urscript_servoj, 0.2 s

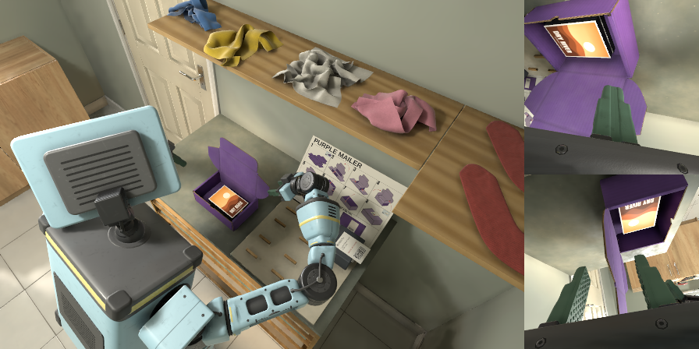R joints 113 37 -83 79 124 -68 -51, 581 -97 1069, -2 70 -71, -100 1 4, 50. L joints 66 76 -31 131 89 -68 24, 439 275 1048, 42 -45 -79, 49 85 -22, 0. Torso joints 439. Base. Camera 27 -499 2015, 47 40 -79, 65 -76 1
servoj([1.9787, 0.6371, -1.4543, 1.3736, 2.1665, -1.1951, -0.8971]) # right
rq_move(139) # right
servoj([1.1512, 1.3337, -0.5335, 2.2843, 1.5590, -1.1949, 0.4121]) # left
rq_move(255) # left
set_torso([0.439])
set_base([0.000, 0.000, 0.0000])

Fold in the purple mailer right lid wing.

servoj([1.9628, 0.5835, -1.4539, 1.3027, 2.1850, -1.2211, -0.8963]) # right
rq_move(153) # right
servoj([1.2001, 1.2738, -0.5412, 2.2752, 1.5454, -1.2546, 0.4370]) # left
